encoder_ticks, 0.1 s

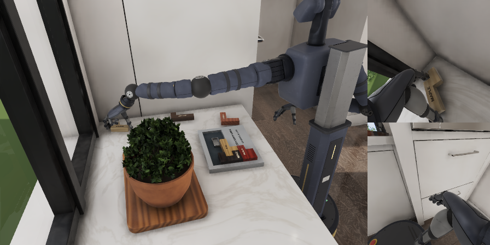R joints -31 21 -10 125 55 -63 -12, 236 -74 711, -33 49 -81, 83 56 -1, 96, tips 15 -12 123, 21 106 124, 4 106 125, -13 107 122, -28 104 102. L joints 68 85 -77 34 89 -48 11, 354 890 916, 0 0 -100, -50 -86 0, 96, tips 15 12 123, 23 -106 124, 6 -107 125, -10 -40 66, -22 -40 59. Torso joints 654. Base. Camera -856 1036 1649, 78 -32 -53, -41 -91 -6
1696,2283,1933,3472,2671,1335,1907,96,15,-12,123,21,106,124,4,106,125,-13,107,122,-28,104,102,2824,3018,1177,2434,3062,1507,2171,96,15,12,123,23,-106,124,6,-107,125,-10,-40,66,-22,-40,59,654,0,0,2048

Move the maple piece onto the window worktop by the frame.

1696,2283,1933,3473,2671,1335,1907,96,15,-12,123,21,106,124,4,106,125,-13,107,122,-28,104,102,2825,3018,1177,2434,3062,1507,2171,93,15,5,124,23,-99,125,6,-99,125,-10,-40,66,-21,-40,59,654,0,0,2048
